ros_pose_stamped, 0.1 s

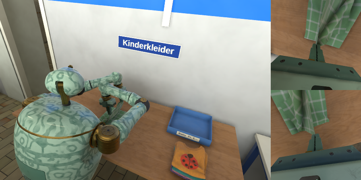R 438 -27 937, 1 -17 -99, 1 -99 17, 2. L 620 -23 938, 3 -22 -98, -1 98 -22, 2. Base. Camera -309 -522 1665, 80 33 -51, 41 -91 6
right_pose: {position: {x: 0.4376, y: -0.0269, z: 0.9368}, orientation: {x: 0.996, y: 0.006, z: 0.003, w: 0.083}}
right_gripper: {position: 0.0016}
left_pose: {position: {x: 0.6195, y: -0.0233, z: 0.9383}, orientation: {x: -0.006, y: 0.994, z: -0.109, w: 0.017}}
left_gripper: {position: 0.0018}
base: {forward: 0.0000, left: 0.0000, turn_left: 0.000}

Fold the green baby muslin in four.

right_pose: {position: {x: 0.4387, y: -0.0358, z: 0.9282}, orientation: {x: 0.996, y: 0.006, z: 0.004, w: 0.087}}
right_gripper: {position: 0.0000}
left_pose: {position: {x: 0.6201, y: -0.0318, z: 0.9296}, orientation: {x: -0.006, y: 0.993, z: -0.118, w: 0.018}}
left_gripper: {position: 0.0000}
base: {forward: 0.0000, left: -0.0001, turn_left: 0.000}
